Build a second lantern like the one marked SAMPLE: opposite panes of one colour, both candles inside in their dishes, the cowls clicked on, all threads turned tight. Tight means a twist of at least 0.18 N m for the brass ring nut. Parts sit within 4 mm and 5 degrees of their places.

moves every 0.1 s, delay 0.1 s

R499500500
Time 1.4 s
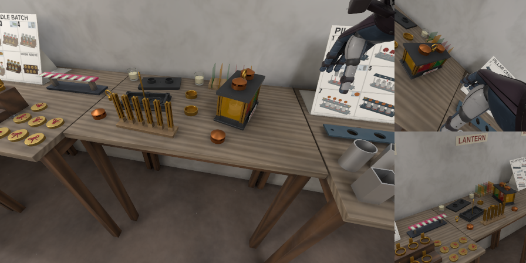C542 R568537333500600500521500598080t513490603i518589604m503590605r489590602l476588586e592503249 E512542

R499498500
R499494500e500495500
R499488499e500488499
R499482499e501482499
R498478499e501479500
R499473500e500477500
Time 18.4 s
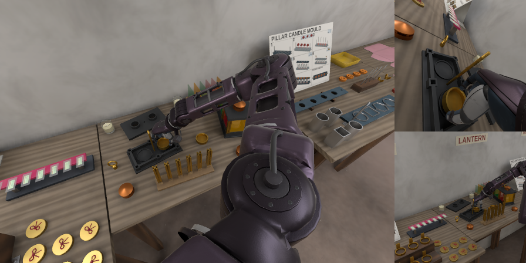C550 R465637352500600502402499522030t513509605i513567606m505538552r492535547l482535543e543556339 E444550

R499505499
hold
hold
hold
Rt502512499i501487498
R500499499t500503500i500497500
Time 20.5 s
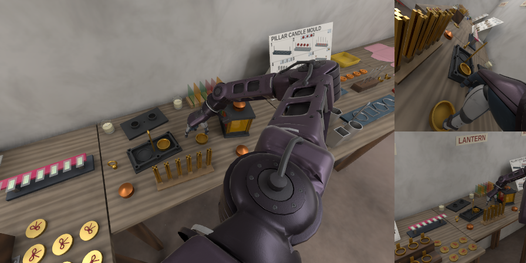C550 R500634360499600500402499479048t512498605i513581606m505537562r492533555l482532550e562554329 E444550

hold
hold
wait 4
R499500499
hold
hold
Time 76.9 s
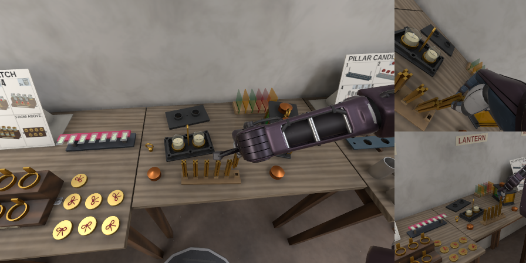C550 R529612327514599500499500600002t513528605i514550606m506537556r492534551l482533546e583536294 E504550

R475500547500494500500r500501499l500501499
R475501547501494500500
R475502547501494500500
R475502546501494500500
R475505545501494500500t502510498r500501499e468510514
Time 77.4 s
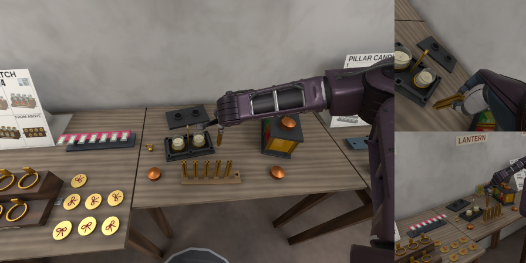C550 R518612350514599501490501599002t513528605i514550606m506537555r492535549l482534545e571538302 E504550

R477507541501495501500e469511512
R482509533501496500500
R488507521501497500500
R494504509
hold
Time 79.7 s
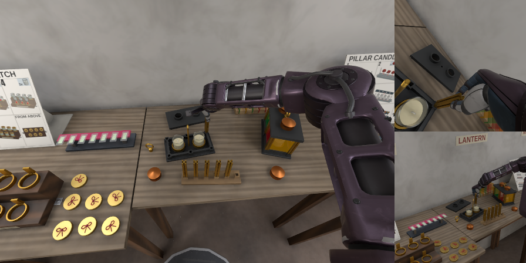C550 R508618368514599502481500598002t513528605i514550606m506537555r492535548l482534544e557546307 E504550

R499506499
R499505499
hold
hold
Rt501506498i500494498
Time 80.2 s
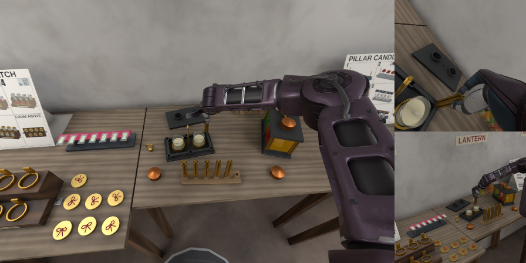C550 R508621369514599503481500598002t513528605i514550606m506537555r492535548l482534544e557548308 E504550

R500500500t500501500i500499500
R500499499t500498500i500502500
R499496499t500496500i500504500
R499488499t500492499i500509499m500500502r500500501l500500501
R499478498t500490499i499510499r500498503l500500502
R502472489500501499500t500494499i499507499m500498504r500497503l500500503e508478496
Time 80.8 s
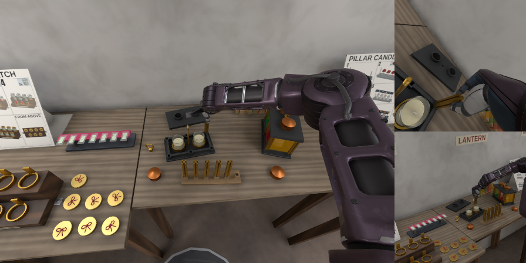C550 R508619368514599503481500598009t513524605i513554606m506537555r492535549l482534544e557547307 E504550

R506471478500503499500i500502500m500500505r500498503e515475493
R511481464500505500500m500500505r500500502e522477490
R514492454500506500500t500501500i500499500r500500502l500500501
R516499448500506500500l500500501
R516500447499506500500r500500502l500500501
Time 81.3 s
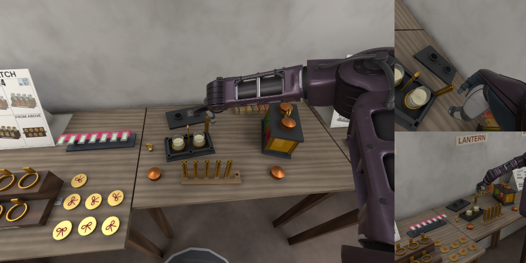C550 R512609356514599502486499599017t513518604i513560606m506536561r492533553l482534548e565537304 E504550

R516500447499506500500r500501502l501499502e521496489
R516500446499507500500e519492489
R516500447499507500500e509486491
R515502449499507499500e501479494
R511509461499505499500e498488498
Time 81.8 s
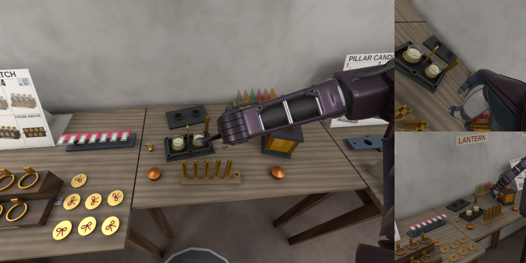C550 R521609331513599501497499600016t513519604i513560605m506536562r492534555l482533550e575533298 E504550

R507515474e496502502
R503513488
hold
R499501499
R499500499500501500500
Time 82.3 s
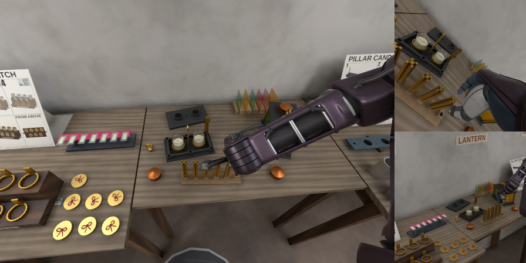C550 R524614319514599500501500600016t513519604i513560605m506536562r492534555l482533550e575532298 E504550

hold
hold
hold
R499507499t500505500i500495500
R499513500
R499516500i500495500
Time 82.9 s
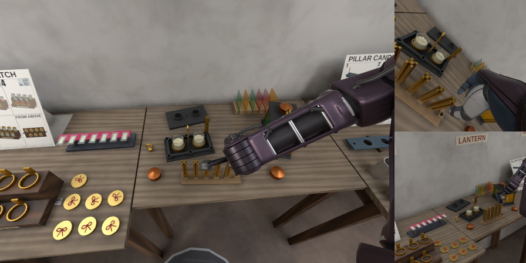C550 R524614319514599500502500600015t513520604i513559605m506536562r492534555l482533550e574533299 E504550

R499513500t499504500i500495500
R499508499i500495500
R499503499t500504500i501495500
Rt500504500i500495500
Rt500504500i500495500
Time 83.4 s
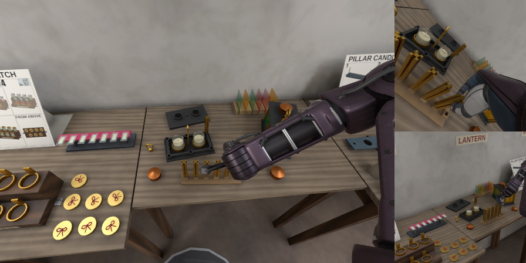C550 R524620319514599500502500600005t512526604i513551605m506536562r492534555l482533550e574538300 E504550

Rt500503499i500496499
R499498499t501507498i501492497m500500498r500500498l500500498
R499489499m500500497
R500477501t501510497i501491497r500500497
R501466510500499500500m500500497l500500498e507470488
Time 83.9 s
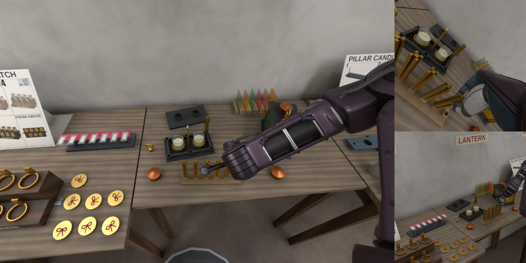C550 R524618319514599500502500600003t512527605i513549605m506537560r492534554l482533548e574537300 E504550

R502459520500498500500m500500497r500500498e508465484
R501454528500498500500t501509498r500500498l500500498e507465482
R500453533500498500500e505468483
R496454537500498500500m500500498r500500498l500501498
R492457539500497500500
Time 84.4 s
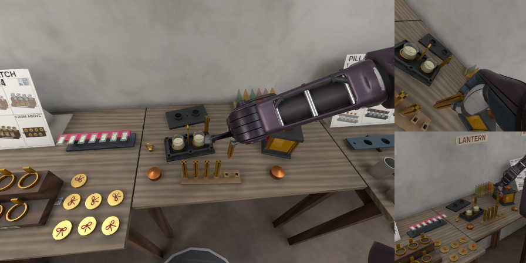C550 R525599329514599500500500600003t512527605i513549606m506537557r492534551l482533546e577521293 E504550

R485465542501496500500
R479472545501494500500m500501499r500501499l500501499
R470486545501493500500
R464499543500493500500e463509522
R460515536501493499500e460517524
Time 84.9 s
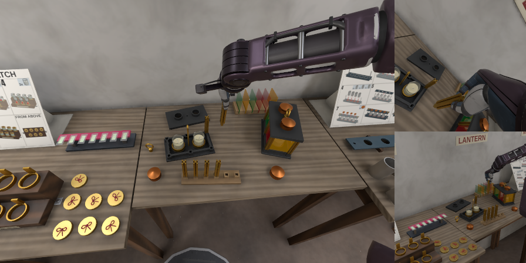C550 R518583351514599501492500600003t512527605i513549606m506538555r492534549l482535544e569516295 E504550

R459527528501494499500r499501499
R461538518501496500500e468538523
R463544512501497500500
R466549505e474545516
R468549501501498500500e475544512
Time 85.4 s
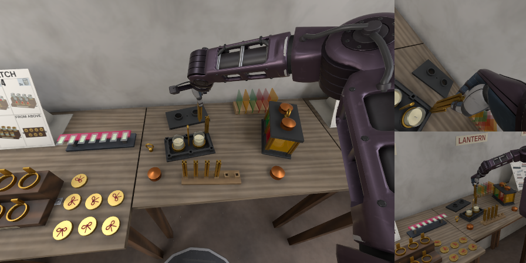C550 R499597364514599502483501599003t512527605i513549606m506538554r491535548l482535544e552530306 E504550

R474544498
R480534497
R489520497
R495508498
hold
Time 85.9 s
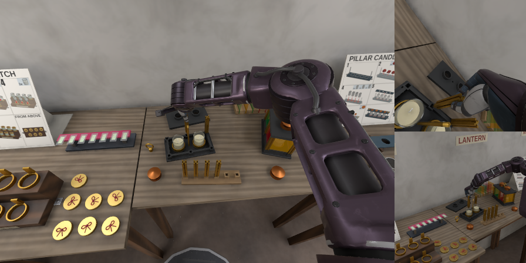C550 R488615364514599502481500598003t512527605i513549606m506538554r491535548l482535544e542545309 E504550

hold
hold
R500500499500500501500
R500500499501500502500
R500502499
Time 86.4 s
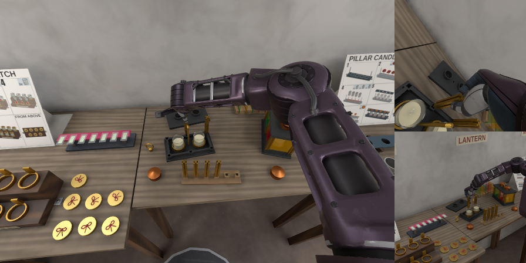C550 R488615364514599503481500598003t512527605i513549606m506538554r491535548l482535544e542546310 E504550

R499504499
R499505499
R499506499
R500506499
R500506499
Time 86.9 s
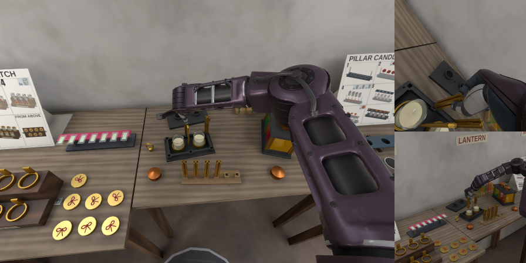C550 R488617364512599503481499598003t512527605i513549606m506538554r491535548l482535544e542547310 E504550

R499505499
R499505499
R499505499
hold
hold
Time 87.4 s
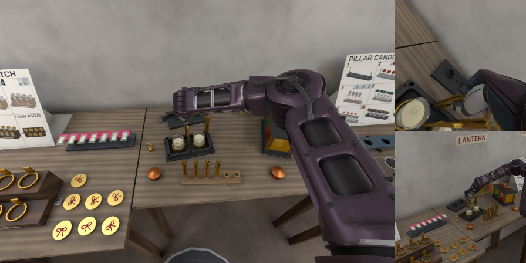C550 R488620364512599503481499598003t512527605i513549606m506538554r491535548l482535544e542549310 E504550

Rt500508498i501492498
Rt500504499i500496499
R500499499t500499500i500501500
R500496499t501497500i500503500
R500488499t500495500i499504500
R499478498t500491499i499510499m500499502r500500501l500499502
R501468495t500494500m500499503e506476498
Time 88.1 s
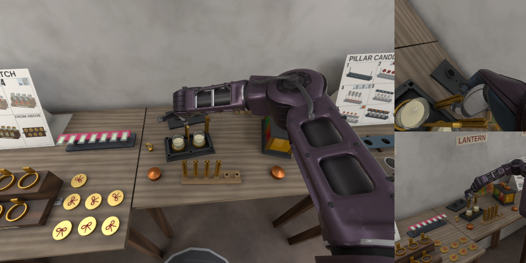C550 R488619364512599503481499598008t513525605i513552606m506538555r491535548l482535544e542548310 E504550

R505463489500501500500i500506500r500499505e512470496
R513467477499503501500m500498504l501498503
R521477466499505503500m499500505
R526489458499506504500i500499500r500500502l501499503
R528496455499506504500r500500502
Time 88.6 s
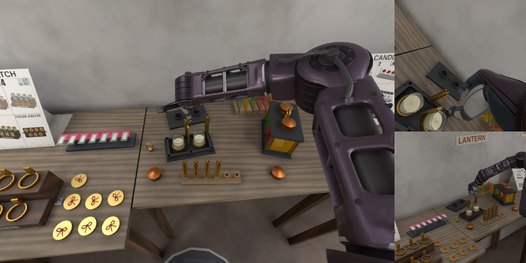C550 R493605357511599503485499599017t512518605i512560606m506536560r491534553l482533548e551536308 E504550

R527499454499506503500e534492489
R527500454498506503500l500500501e532493488
R527500454498506503500r500500501e527489487
R527502455499506503500e526486486
R526509457499506503500e523494488
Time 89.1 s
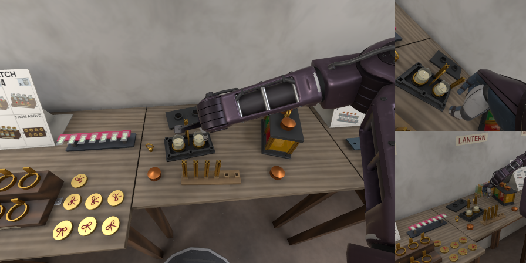C550 R506603335504600501495499600017t512519605i513560606m505537562r491534555l482533550e568532302 E504550

R522517462499505503500e518503492
R514523474499503502500e506507499
R506525487e498509504
R501517495
hold
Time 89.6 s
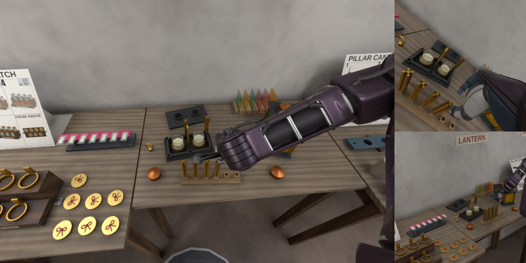C550 R515611320500600501501499600017t512519605i513560606m505537562r491534556l482533550e573533299 E504550

hold
hold
R499507500t500506500i500494500
R499514500500501500500
R499517499t500506500i500493500
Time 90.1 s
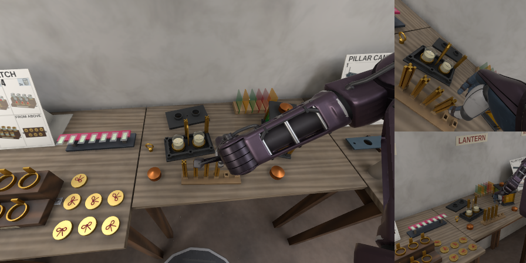C550 R516614319500600500501500600016t512519605i513559606m505537562r491534556l482533550e573535300 E504550

R499513499t500505500i500493500
R499508500t500505500i501493500
Rt500505500i501493500
R499501499t500502499i501496499
Rt501506498i501493498r500500499
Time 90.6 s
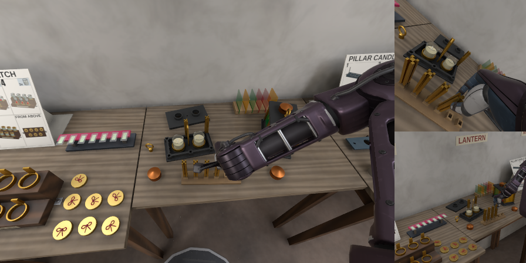C550 R515620319500600500502500600004t513526605i513550606m505537562r491534556l482533550e573540301 E504550

Rt501509497i501491497m501500497r500500497l501500498
R499498500i501492497
R499488499t501510497i501491497
R499476501t501509498m500500497r500500498l501500498e504479494
R499466509500499500500r500500498e503470491
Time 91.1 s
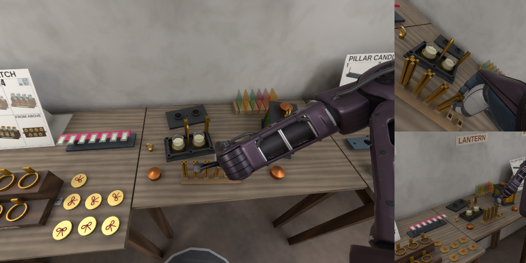C550 R515618319500600500502500600003t513527605i513549606m506537559r491534553l482533548e573539301 E504550

R498461518
R495457526500498500500m500500497r500500498l500500498
R493456530
R490455534500498500500e494471490
R487458534500498500500r500501498l500501499e489476494
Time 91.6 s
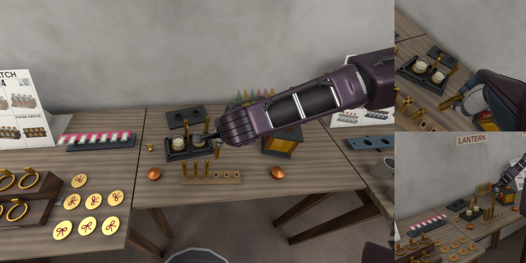C550 R514600329500600500500500600003t513527605i513549606m506537555r492534550l482533545e574524296 E504550

R481462536500496500500e483482499
R476468537500495500500e478489505
R469478538501495500500
R463487538501495500500
R458500534501494500500
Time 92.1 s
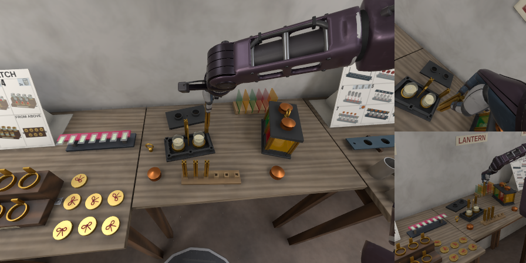C550 R505582347500600499494501600003t513527605i513549606m506537555r492535549l482534544e565516296 E504550

R456512529501494500500
R456524521501495500500e458522517
R458533515501496500500e459526515
R462540508501497500500e463528512
R465545503501498501500
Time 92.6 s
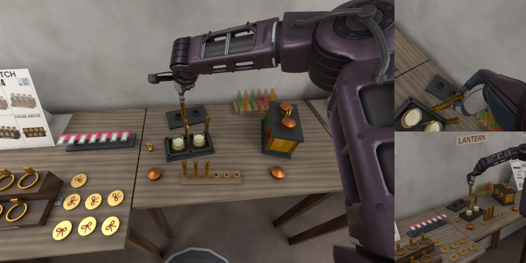C550 R485589361500600499485501599003t513527605i513549606m506537555r492535549l482534544e545525305 E504550

R469547498e474542510
R472547495501499500500e481550508
R477541494501499500500e486548505
R483533494e489538502
R491519496e494522501
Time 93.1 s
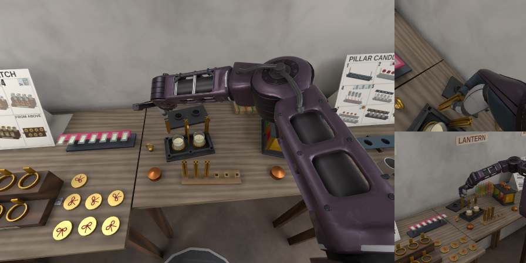C550 R470611361500600500482500598003t513527605i513549606m506537555r492535549l482534544e533545309 E504550

R497507498
hold
hold
hold
hold
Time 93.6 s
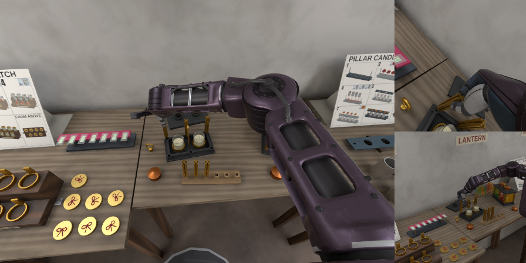C550 R468616360500600500482500598003t513527605i513549606m506537555r492535549l482534544e531551309 E504550

R499500498500499500500
hold
R500502499
R500504499e502510500
R500505499e502511500
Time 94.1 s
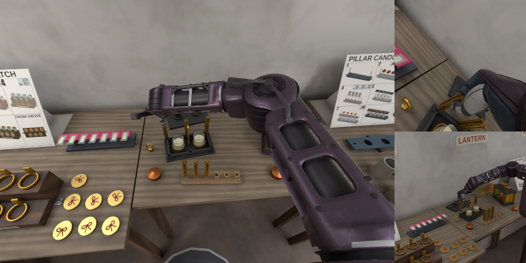C550 R468616360500600500481500598003t513527605i513549606m506537555r492535549l482534544e532551309 E504550

R500506499e501511500
R499505499e499508500
R499506499e499509500
R499505499
R500506499
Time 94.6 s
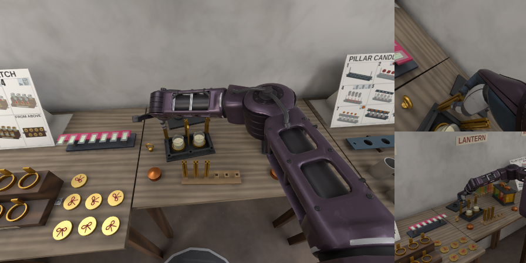C550 R468619360500600500481500598003t513527605i513549606m506537555r492535549l482534544e532556309 E504550

R500504499
hold
hold
Rt501507498i501493498r500501499l500501500e500505500
R499499499500500499500t500503499i500497499r500501500
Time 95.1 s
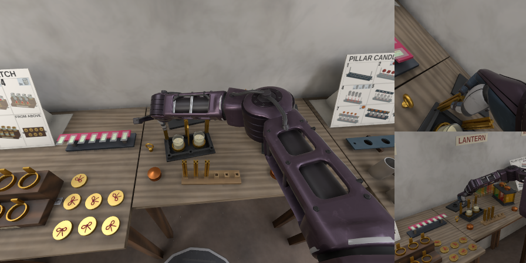C550 R468621360500600500481500598003t513527605i513549606m506537555r492535549l482534544e532557309 E504550

Rt500499500i500501500r500499500l500499500e501507499
R499496499t500497500i500503500r500499500l500499500
R500488499t500495500i499505500e505504500
R501478497t500490499i499512499m500499502r500500502l500500501e507497501
R508473490500501500500t500494499i499509499m500500504e516488502
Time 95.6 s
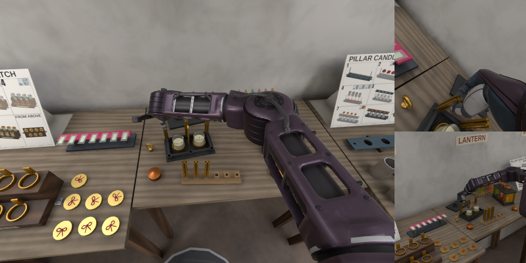C550 R468618360500600500481500598009t513523605i513553606m506537555r492534548l482533544e533559309 E504550

R517471482500503500500t500497500r500499505l501500504e526480502
R528481470500505500500i500501500m500500505e535481501
R535491462500505500500r500500504l500500502e540478499
R540499457500506500500r500500502l500500501e537470496
R541499456499506500500m499500502l500500501e531462494
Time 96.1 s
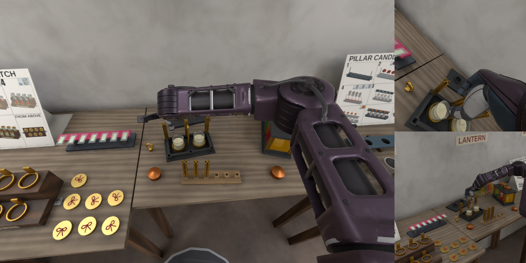C550 R479609348500600501487499599017t513518605i512561605m506536561r492534554l482533548e546552309 E504550

R541501455499507499500i500499500r500500501e527458491
R541500455498507499500l500500501e521457489
R541501456498507499500l500500501e519464488
R539501459499506499500e516470489
R531509467499505499500e511486493
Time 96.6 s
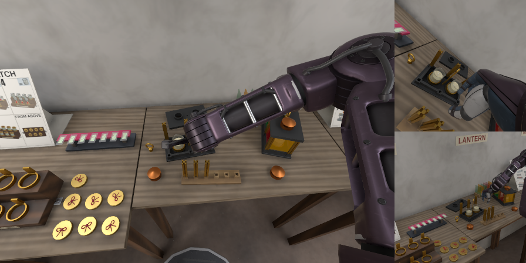C550 R499609327499600501498499600017t513518605i512560605m505536562r492534555l482533549e559533305 E504550

R520515478499504499500
R509513489
hold
R500501499
hold
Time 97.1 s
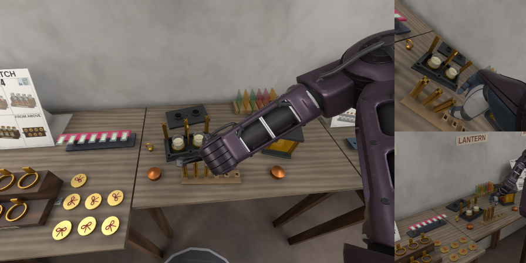C550 R507613319500600500502500600017t513518605i512560605m505536562r492534555l482533550e562532304 E504550

R499500499
R499504499t500506500i500495500
R499511499
R499515500t500506500i500495500
R499515500t500505500i500494500
R499511499t500505500i501494500
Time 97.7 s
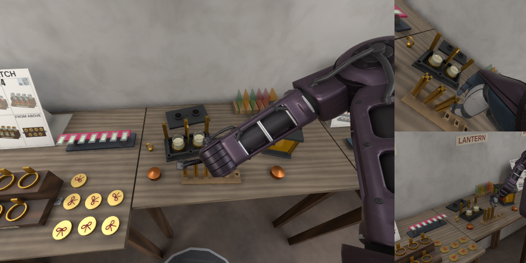C550 R507616319500600500502500600009t513524605i513556605m505536562r492534555l482533550e562535305 E504550

R499506499t500505500i501494500
Rt500506500i501494500
Rt500503499i500497499
Rt501508497i501492497m500500498r500500498l500500499
Rm501500497l501500498
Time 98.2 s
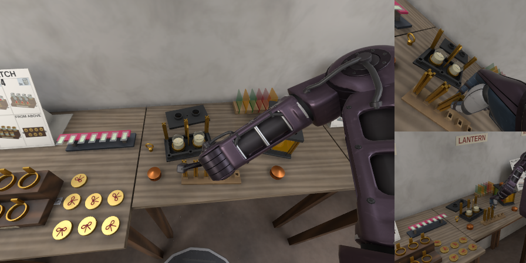C550 R507619319500600500502500600003t513528605i513551606m505536562r492534555l482533550e562537305 E504550

R499494499t501510497i501491497r500500497
R499483499m500500497l501500498e502483497
R501477507500498500500m500500497r500500498l500500498e506478493
R503482520500495500500e512482491
R506490533500493500500m500500497r500500498l500500498e517489491
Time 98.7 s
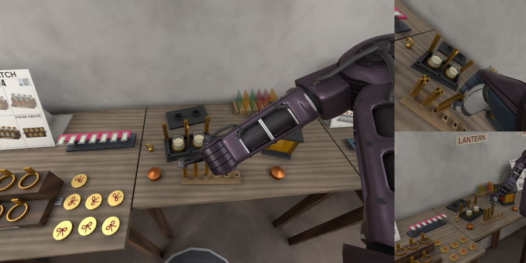C550 R507614321500600500500500600002t513528605i513550605m505537558r492534552l482533547e563533304 E504550

R508494542500492500500e520501493
R509499545501491500500e519509495
R509505543501491500500m500501498r500501498l500501499
R508509538501492500500
R505508530501493500500e506516501
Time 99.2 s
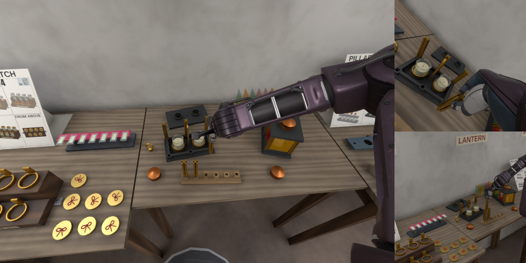C550 R511613341500600500486500599002t513528605i513550605m505537555r492534549l482534545e570533301 E504550

R503506519e508515500
Rr499501499
hold
hold
R499500499500500500500
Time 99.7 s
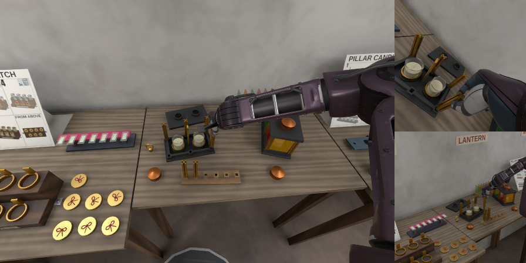C550 R513615348500600501482499598003t513528605i513550605m505538554r491535548l482534544e572538301 E504550

hold
hold
hold
R499499498501499500500
R498499498502499500500
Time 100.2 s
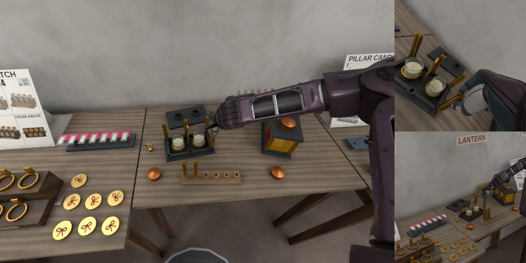C550 R513616348500600500481500598003t513528605i513550605m505538554r491535548l482534544e572538301 E504550

R499502498
R499504499
R499506499
R499506499
R499506499
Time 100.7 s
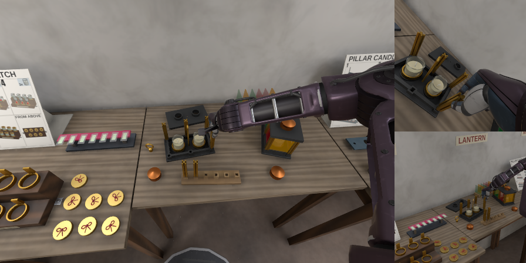C550 R513617348500600502481498598003t513528605i513550605m505538554r491535548l482534544e572540301 E504550

R499505499
R499506499
R499506499
R499505499
hold
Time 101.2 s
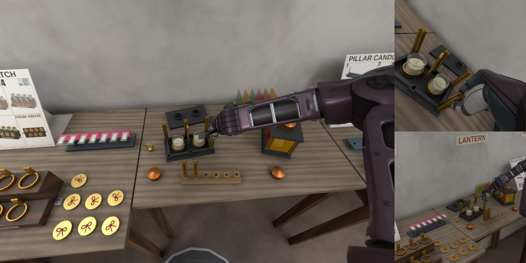C550 R513621348500600502481498598003t513528605i513550605m505538554r491535548l482534544e572542302 E504550

hold
Rt500508498i501492498
R499499499t500503499i500497499
R499498500t500499500i500501500
R499496500t500497500i500503500
R499488499t500495500i499505500
R498478497501500499500t500491500i499509500m500500502r500500501l500500501
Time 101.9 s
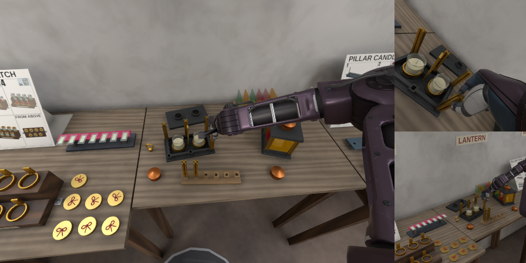C550 R513620348500600502481498598006t512526605i513552606m505538554r491535548l482534544e572543302 E504550

R494471489501502497500t500493500i499507500r500500503l500500503e495476498
R487472479500504494500i500504500m500498504r500499503l500499503e486473501
R478482465499507490500m500500503l500500503e472477507
R472492453500510487500m500500502r500498503e454482512
R468499447500511485500m500500502l500500501e433479513
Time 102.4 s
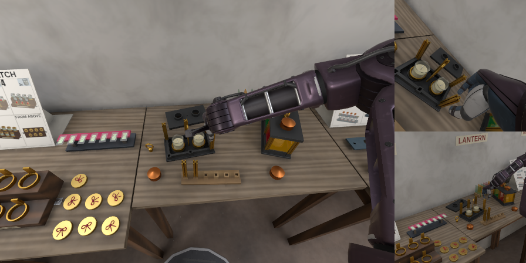C550 R508609338509600502487499599017t512519605i512560606m506537558r491534551l481534548e567533302 E504550

R469502448500511485500m500500502l500500501e420473507
R477509461500509488500r500500502e430482502
R486515474500506493500m500500502e456502502
R494512488e482510503
R498506496m500500502r500501501l501499501
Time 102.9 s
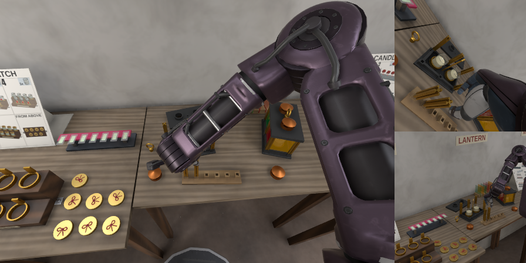C550 R498612320527596500501499600017t512519605i512560606m506537561r491533555l481534549e538525306 E504550

R499501499
hold
R499499499500500499500
hold
hold
